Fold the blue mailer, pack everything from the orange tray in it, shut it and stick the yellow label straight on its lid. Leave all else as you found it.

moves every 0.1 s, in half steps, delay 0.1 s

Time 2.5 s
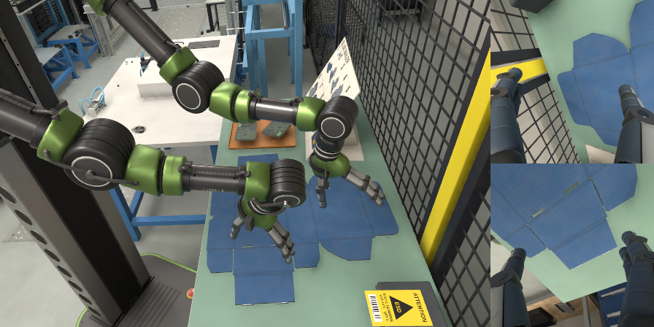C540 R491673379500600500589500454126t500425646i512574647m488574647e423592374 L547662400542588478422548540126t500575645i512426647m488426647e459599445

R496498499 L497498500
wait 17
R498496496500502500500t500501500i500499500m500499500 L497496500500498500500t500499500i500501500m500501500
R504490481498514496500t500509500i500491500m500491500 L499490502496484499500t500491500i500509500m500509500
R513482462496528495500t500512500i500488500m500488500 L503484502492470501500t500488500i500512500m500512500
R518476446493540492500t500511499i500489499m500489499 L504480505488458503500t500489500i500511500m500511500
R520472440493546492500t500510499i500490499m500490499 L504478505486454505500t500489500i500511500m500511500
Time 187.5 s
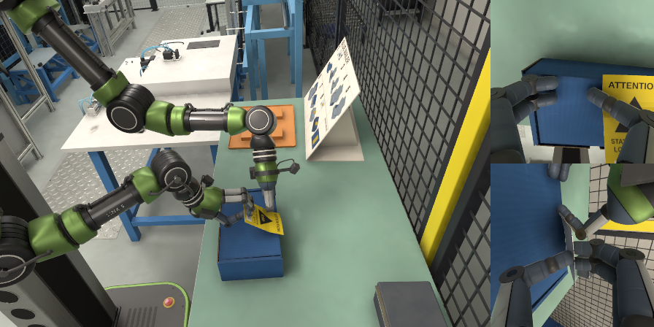C540 R486664397587549510548413505000t500494628i512506630m488506630e372626349 L498678417502600501501501400035t500526629i512475631m488475631e412613450

R499488502501500486500
R497478500503500472500
R487474501504500461500
R477476498505500459500
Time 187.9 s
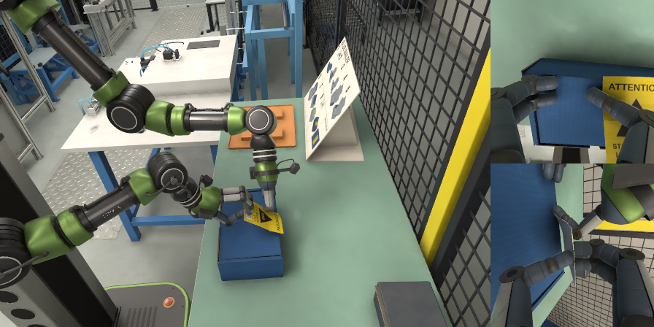C540 R486662397591541510541409504000t500494628i512506630m488506630e370626348 L498678417502600501501501400034t500526630i512475631m488475631e412613450

R463488500505500464500
R457500501504500471500
R464508501
hold
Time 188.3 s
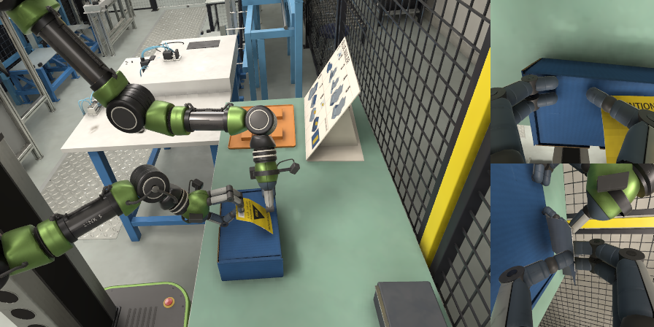C540 R482660397596525510525403502000t500494628i512506630m488506630e362625342 L498678417502600501501501400034t500526630i512475631m488475631e412613450

R490502500501498496500
hold
Rt500507496i500492495
hold
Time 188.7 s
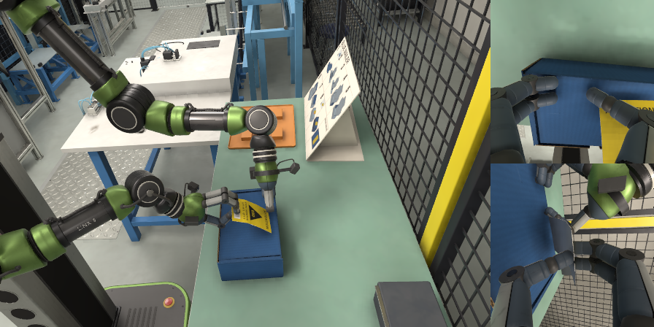C540 R479660397597521511521402502000t500494628i512506630m488506630e359625340 L498678417502600501501501400034t500526630i512475631m488475631e412613450

R500500500 Lt500501501
R502502501500506500500
R502502501500510500500
R503502502500514500500
R502502501500514500500
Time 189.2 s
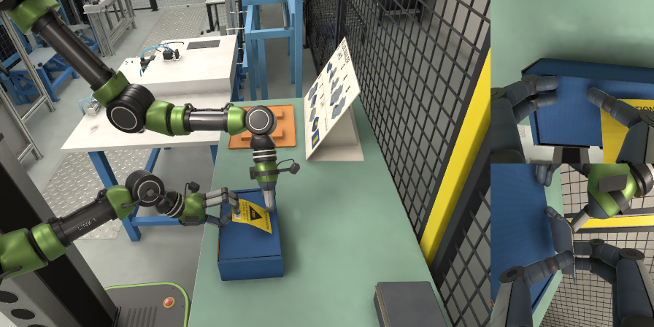C540 R479661397597521509521402501000t500494628i512506630m488506630e360625341 L498678417502600501501501400034t500526629i512475631m488475631e412613450

R502512501499510504500
R498522499499506512500
R496528499498502523500
R494526498498502536500
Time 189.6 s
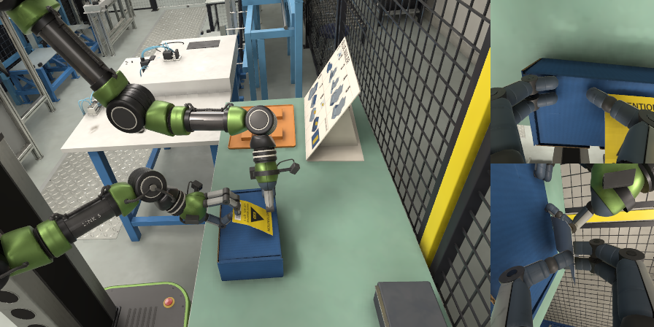C540 R480662397597522503522403500000t500494628i512506630m488506630e362625342 L498678417502600501501501400034t500526629i512475631m488475631e412613450

R492524501498500543500
R490524500500500547500
R489524502499500549500
R487526501499500549500
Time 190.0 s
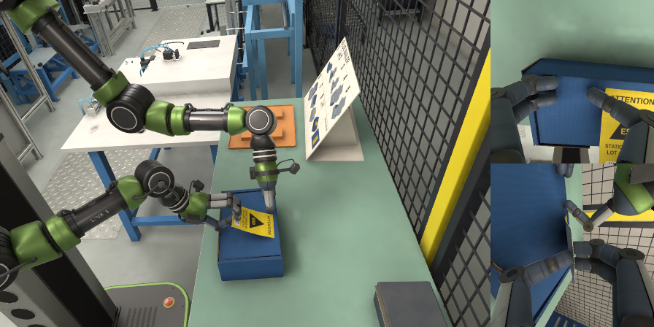C540 R479667397591542502542409501000t500494628i512506630m488506630e366625345 L498678417502600501501501400034t500526629i512475631m488475631e412613450

R489526502499500549500 Lt500501502
R489526502498500546500
R492518501499500534500
Rt500507496m500492495
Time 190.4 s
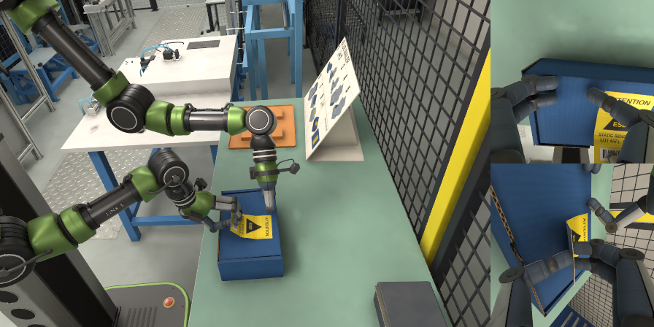C540 R477672397577564502564423501000t500494628i512506630m488506630e372626350 L498678417502600501501501400034t500526630i512475631m488475631e412613450

hold
hold
hold
hold
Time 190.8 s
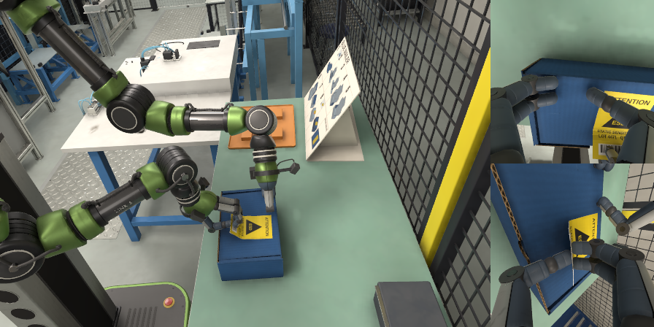C540 R476673397571570502570429501000t500494629i512506630m488506630e375625351 L498677417502600501501501400034t500526630i512475631m488475631e412613450

L489486477
L484470451
L479466415t500502501
R497498500 L478478395t500500499
L481504401
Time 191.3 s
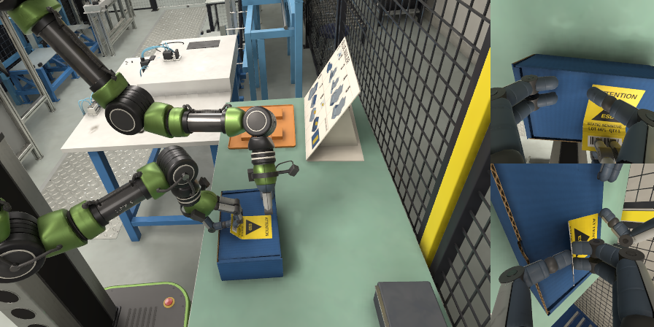C540 R476673397571571502571429501000t500494629i512506630m488505630e375625351 L497675411502600502501502400035t500527631i512475631m488475631e411614448

L487524423t500499499
L493530455
L497526478
L498516493
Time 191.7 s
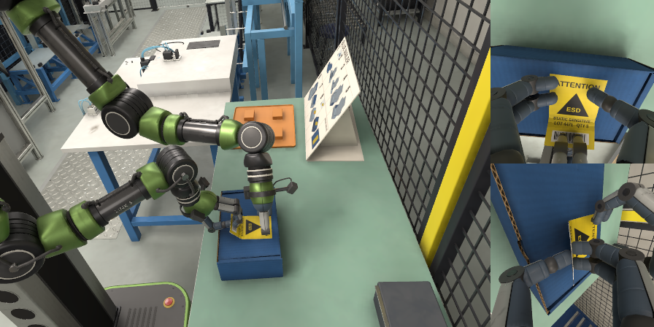C540 R476673397571570502570429501000t500494629i512506630m488505630e375625351 L494677398502600502501502400035t500527630i512475631m488475631e412612443

hold
hold
Lt500503502
Lt500504502
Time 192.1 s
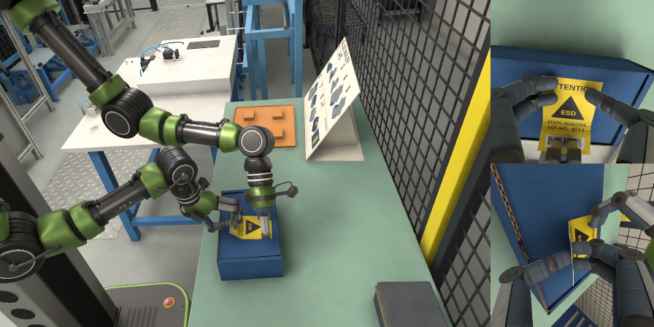C540 R476673397571570502570429501000t500493629i512506630m488506630e375625351 L494678396502600501501501400032t500524628i512475631m488475631e412612442

hold
Rt500506497i500494497m500494496 Lt500505503
Rt500502499i500498499m500498499
R497496500t500499500i500501500m500501500 Lt500505503
R500494500t500498500i500502500m500502500 Lt500506503
R500492500t500497500i500503500m500503500 Lt500506504
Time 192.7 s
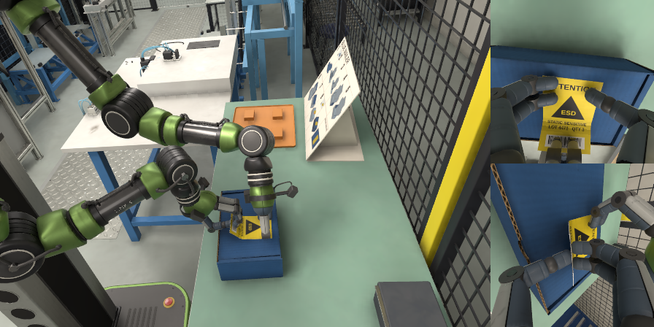C540 R476673397571570502570429501000t500493629i512507630m488506631e375625351 L494678396502600501501501400032t500524628i512475631m488475630e412612442

R500494500t500496500i500504500m500504500
R496496499t500491500i500507500m500508500 Lt500507504
R483498500t500490500i500506500m500507500 Lt500507504
R468500499t500491500
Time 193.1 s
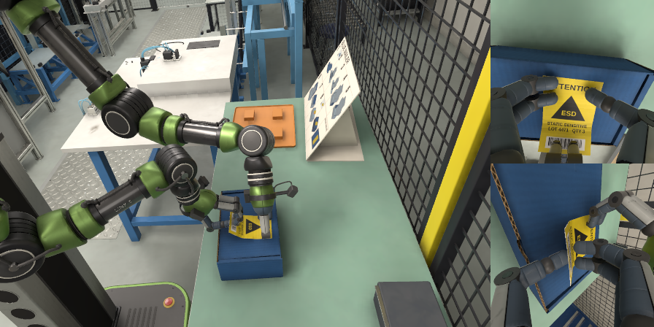C540 R476672397571570502570429501006t500488629i512511630m488511631e375625351 L494678397502600501501501400032t500524629i512475631m488475631e412612442

R454500498i500502500 Lt500507504
R441496499t500499499
R423484493t500503500i500501500 L494510501t500506503
R408474480 L494512501t500506503
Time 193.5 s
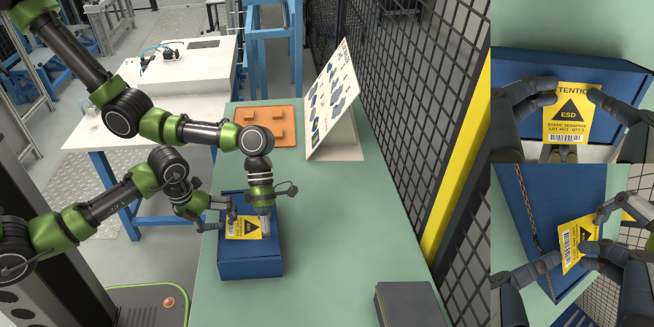C540 R471672397571570502570429501019t500479629i512515630m488515631e371626349 L495678396502600501501501400034t500526629i512475631m488475631e412612442

R415462447t500503500
R437456414
R461452387 L490510500
R475452375 L484508501
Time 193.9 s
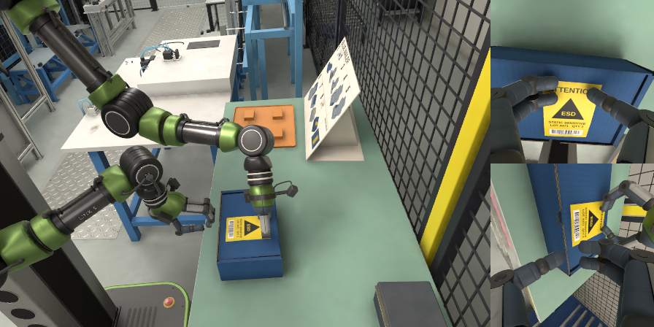C540 R457667391571570502570429501016t500483629i512516630m488516631e360625341 L495678397502600500501500400034t500526630i512475631m488475631e412612442

R482450370 L473508500
R484452377 L462508502t500505503
R486464411 L452510502
L450510503
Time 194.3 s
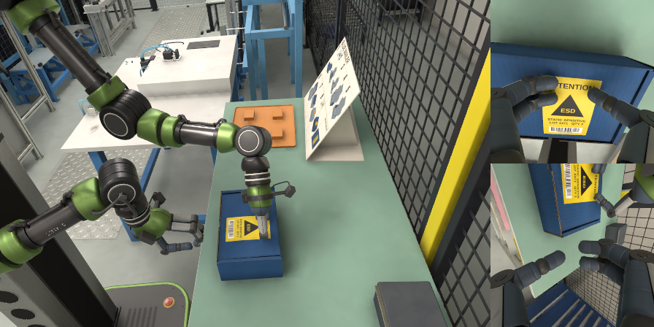C540 R454660371571571503571429501016t500483629i512516630m488516631e347622340 L492677396502600501501501400036t500528630i512475631m488475631e410614443

R497492480 L460510503t500503502
R499498494 Lt500502502
Lt500501501
hold
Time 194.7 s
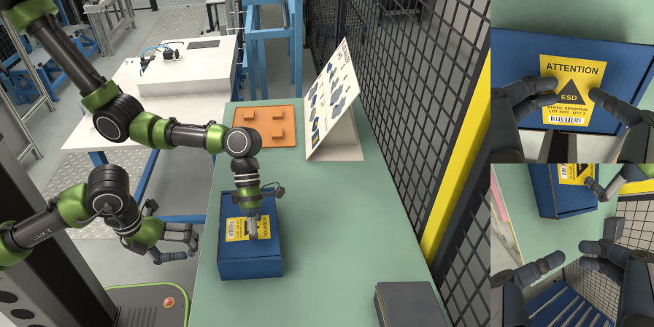C540 R453657365571570502570429501016t500483629i512516630m488516631e344622341 L487677396503600501501501400037t500529631i512475631m488475631e405616444

Lt500500501
Lt500500501
L489510504t500499501
L479510505
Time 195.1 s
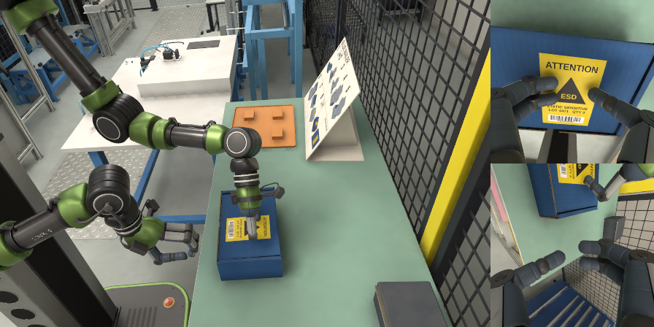C540 R453657364571570502570429501016t500483629i512516630m488516631e344622341 L487678396502600501501501400036t500528630i512475631m488475631e405616444

L465510504t500499500
L452510504
L448510504
L446508502
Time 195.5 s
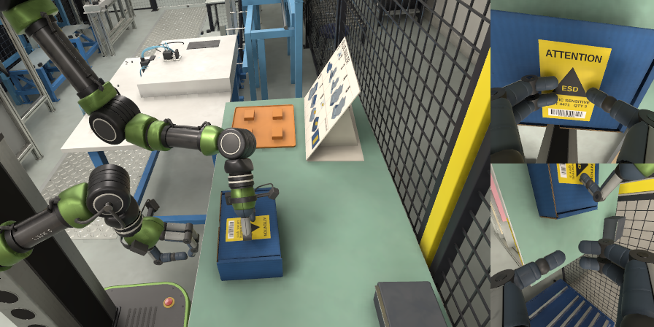C540 R453657364571570502570429501016t500483629i512516630m488516631e344622341 L482678396502600501501501400034t500526629i512475631m488475631e401618445

L444508501
L444508501
L449508502
L460508503t500502502
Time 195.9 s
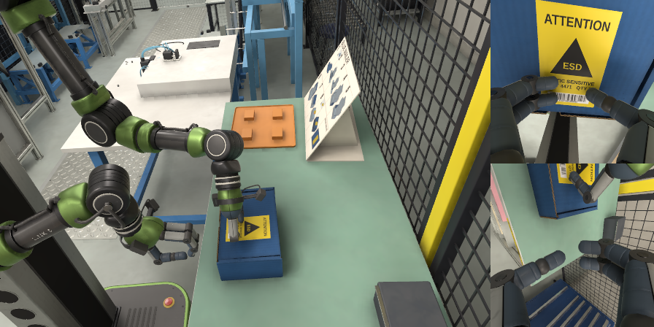C540 R453657364571570502570429501016t500483629i512516630m488516631e344622341 L475678396502600501501501400033t500525629i512475631m488475631e395621447

hold
hold
hold
Lt500503502
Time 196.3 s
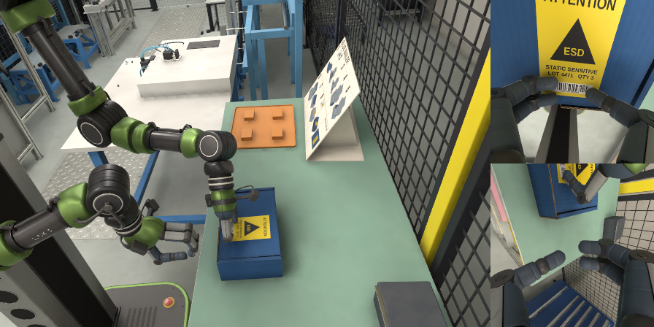C540 R453657364571570502570429501016t500483629i512516630m488516631e344622341 L472678396502600501501501400033t500525629i512475631m488475631e391622448

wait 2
Rt500492500i500509500m500509500 L490466517t500512503i500492501m500492501
Rt500483501i500517501m500517501 L488430536t500514503
L487412572
Rt500491501 L483422607t500501500
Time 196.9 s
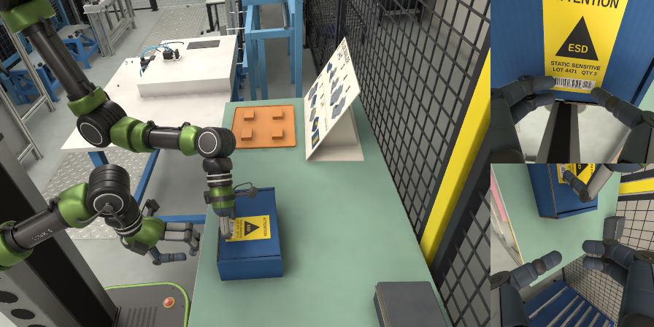C540 R453657364571570502570429501025t500479629i512520631m488520631e344622341 L471677397502600501501501400043t500532631i512471631m488471631e390622449

Ri500504501 L478440631t500497499
L477448642
L476452647502502501500t500498499
L477454639
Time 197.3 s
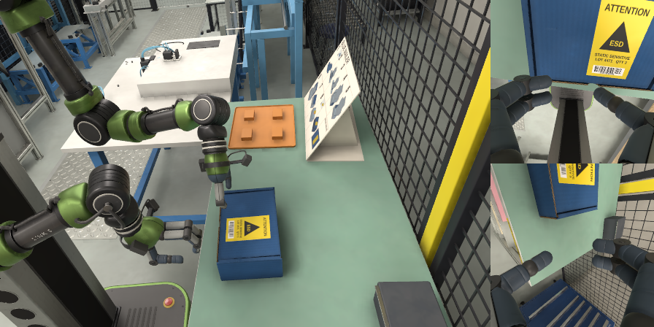C540 R453657364571570502570429501049t500466631i512533632m488532632e344622341 L468664416502600501501501400051t500535631i512467632m488467632e385624454

L482466601
hold
hold
L497498508
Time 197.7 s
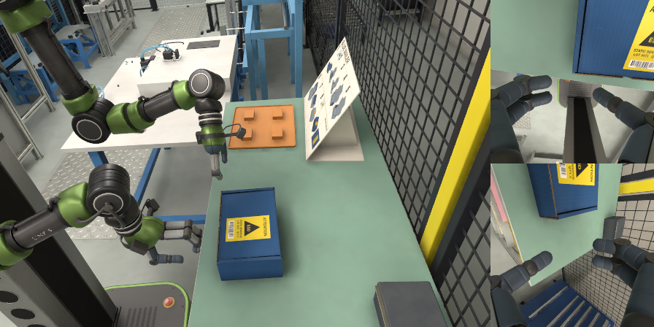C540 R453657365571570502570429501049t500466631i512533632m488532632e344622341 L466658433502600501500501400050t500534631i512467632m488467632e381624457

hold
hold
hold
hold
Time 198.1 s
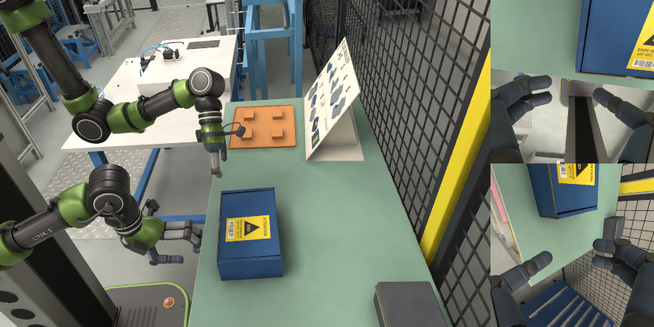C540 R453657364571570502570429501049t500466631i512533632m488532632e344622341 L466658434502600502500502400050t500534631i512467632m488467632e382624457

hold
hold
hold
hold
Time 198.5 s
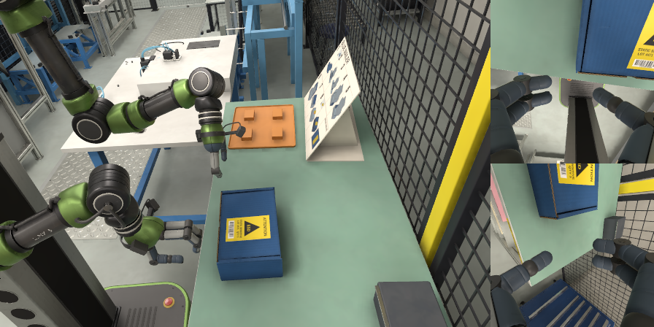C540 R453657365571570502570429501049t500466631i512533632m488532632e344622341 L466658434502600502500502400050t500534631i512467632m488467632e382624457

hold
hold
hold
hold
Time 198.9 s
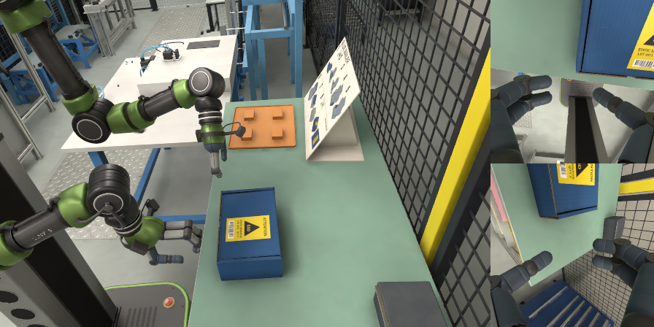C540 R453657365571570502570429501049t500466631i512533632m488532632e344622341 L466658434502600502500502400050t500534631i512467632m488467632e382624457

done
